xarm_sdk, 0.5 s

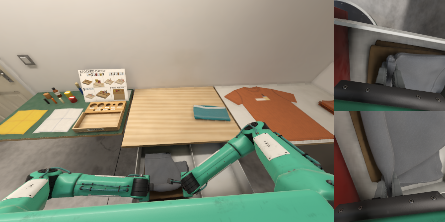R 282 -117 73, 15 2 -99, 99 1 15, 11. L 279 99 77, 16 -5 -99, 99 1 16, 12. Base. Camera 135 -5 877, 70 -4 -71, -6 -100 0
right.set_servo_cartesian([282.3, -117.0, 73.5, 171.6, -1.0, 90.9])
right.set_gripper_position(83)
left.set_servo_cartesian([279.4, 98.6, 76.6, 171.1, 2.8, 90.0])
left.set_gripper_position(94)
base.move(0.0, 0.0, 0.0)

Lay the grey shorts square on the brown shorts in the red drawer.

right.set_servo_cartesian([270.4, -116.9, 59.2, 175.3, -0.8, 90.9])
right.set_gripper_position(58)
left.set_servo_cartesian([267.8, 99.1, 62.3, 174.5, 2.9, 89.9])
left.set_gripper_position(66)
base.move(0.1, 0.0, 0.0)
